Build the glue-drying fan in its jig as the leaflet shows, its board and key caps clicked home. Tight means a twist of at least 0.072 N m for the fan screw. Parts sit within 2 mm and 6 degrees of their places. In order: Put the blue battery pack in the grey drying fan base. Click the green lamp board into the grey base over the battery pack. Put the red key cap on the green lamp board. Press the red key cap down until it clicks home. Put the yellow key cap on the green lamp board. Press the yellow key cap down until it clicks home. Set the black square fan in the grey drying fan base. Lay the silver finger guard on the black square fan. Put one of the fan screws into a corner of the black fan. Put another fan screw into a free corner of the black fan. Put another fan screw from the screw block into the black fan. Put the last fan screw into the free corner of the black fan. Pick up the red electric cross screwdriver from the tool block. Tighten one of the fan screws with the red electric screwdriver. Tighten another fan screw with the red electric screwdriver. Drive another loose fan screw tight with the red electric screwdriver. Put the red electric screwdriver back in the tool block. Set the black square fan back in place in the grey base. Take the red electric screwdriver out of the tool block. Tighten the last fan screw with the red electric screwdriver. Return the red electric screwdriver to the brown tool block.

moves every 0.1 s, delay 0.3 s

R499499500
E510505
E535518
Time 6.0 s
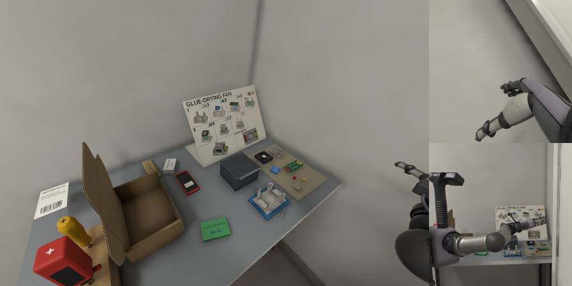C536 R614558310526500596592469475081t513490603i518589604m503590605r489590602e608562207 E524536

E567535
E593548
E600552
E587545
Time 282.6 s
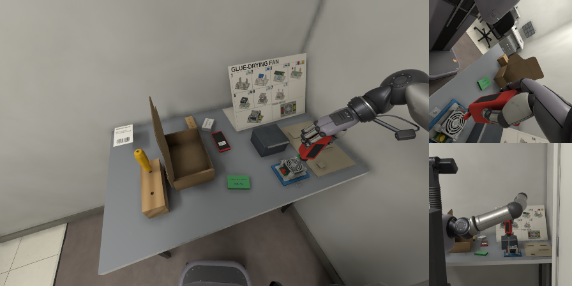C549 R576591327497599517402501481035t521515604i517564606m503561605r490559602e606553254 E502550

R499498499t495528492i500482496
R499497499
R499496499t495528492r501496499
R499494499
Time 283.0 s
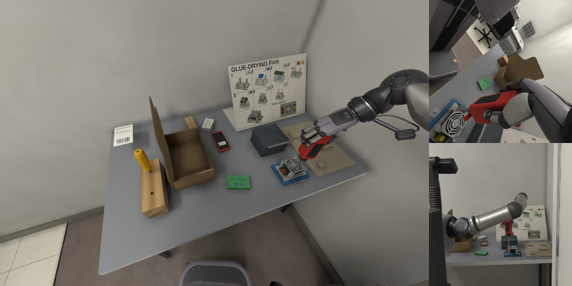C549 R576591327497599517402501481036t518514604i517563605m503562605r489560602e606553254 E502550

R499494499
Rt496529491i500484496
hold
hold
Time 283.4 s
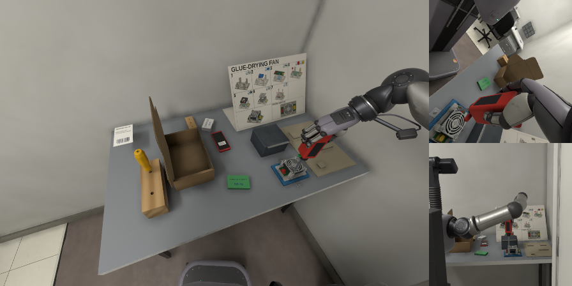C549 R576590326497599517402501481036t516514605i517563605m503562605r490560602e606552254 E502550

hold
hold
hold
hold
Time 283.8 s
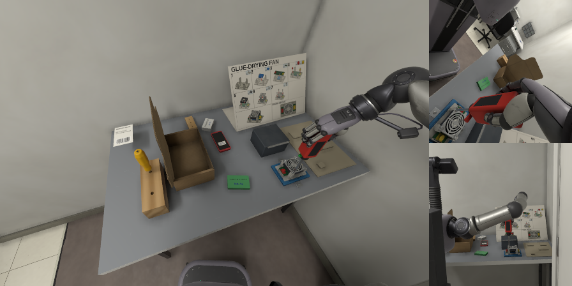C549 R576590326497599517402500481036t513513604i517562605m503562606r490561602e606552254 E502550

hold
R498494502500504500500
R496491506500508500500
R492491517501512500500
R488494527501514500500
R487497531501514500500
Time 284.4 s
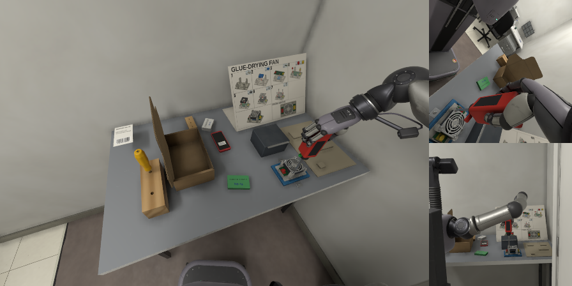C549 R576589327498599517401500485036t513513604i517562605m503562606r490561602e606552254 E502550

R488499527501512500500t497529491
R492499517501508500500
hold
hold
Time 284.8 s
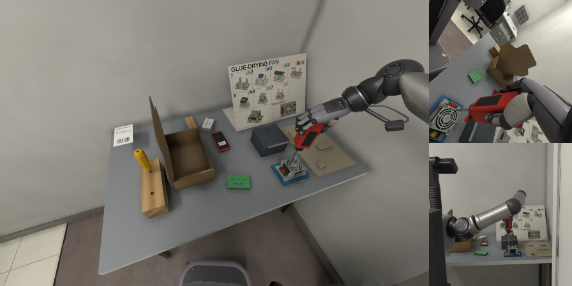C549 R572588336500599517400500500036t513513604i517562605m503562606r490562602e603548259 E502550

hold
hold
Rt501529492i500486497r500494498
hold
hold
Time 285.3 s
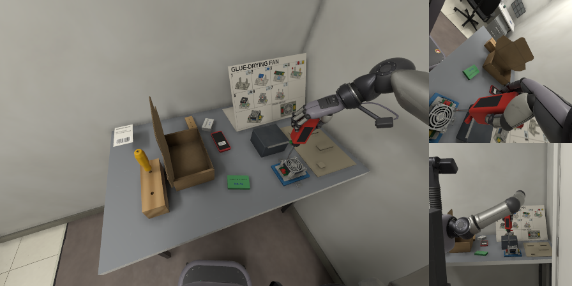C549 R571588339501598518400500504036t511513604i517562605m503562606r490562602e602547260 E502550

hold
R498499500
R497500500
R497502500
R498503500
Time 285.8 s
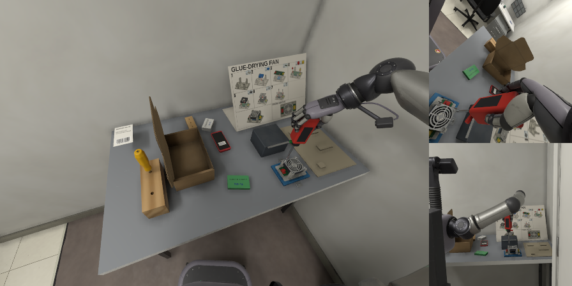C549 R571588339501598518400500504036t511513604i518562605m503562606r490562602e602547260 E502550

R499504499
R499504499
R499503499
R499498499t502530492
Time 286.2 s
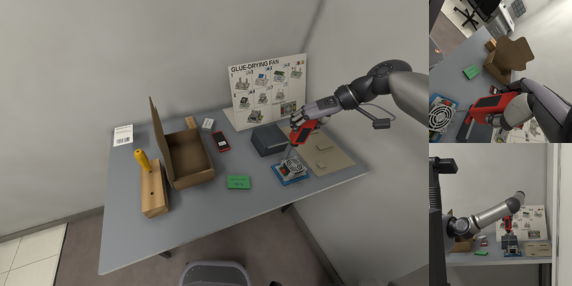C549 R571590339501598518400500504036t511513604i518562605m503562606r490562602e602548260 E502550

hold
hold
hold
hold
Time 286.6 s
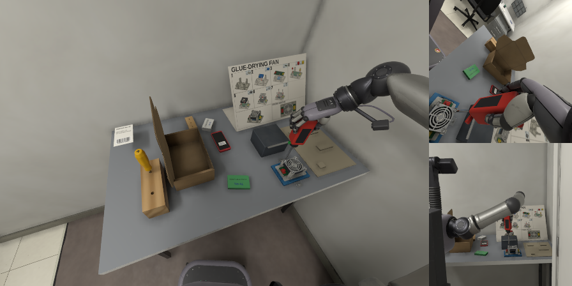C549 R571590339501598518400500504036t512513604i518562605m503562606r489562602e602548260 E502550

hold
R498497500
R498495499
R498494499
R498493498
R499494498
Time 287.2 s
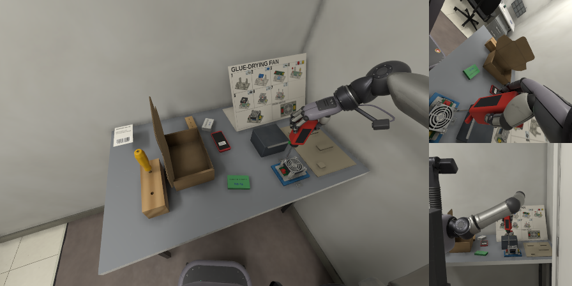C549 R571589339501598518400500504036t512513604i518562605m503562606r490562602e602548260 E502550

R499496498
hold
hold
hold
